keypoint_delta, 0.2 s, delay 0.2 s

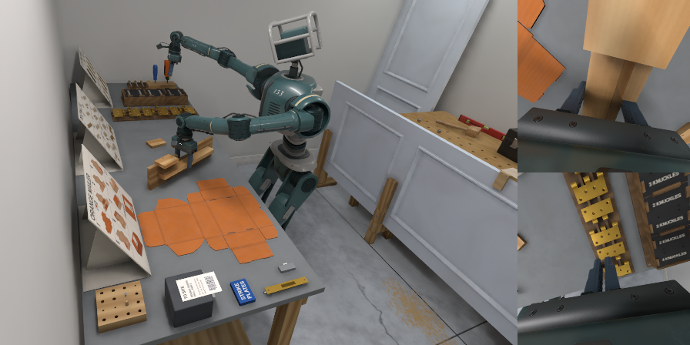R -432 631 2033, -16 99 -5, -32 -1 95, 6. L -229 827 1377, -1 100 0, -86 -1 51, 58. Base. Camera 889, 7 52 85, 99 -14 0

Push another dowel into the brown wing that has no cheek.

R500500500498500506502500494 L500501499487499510513500494 B500500500
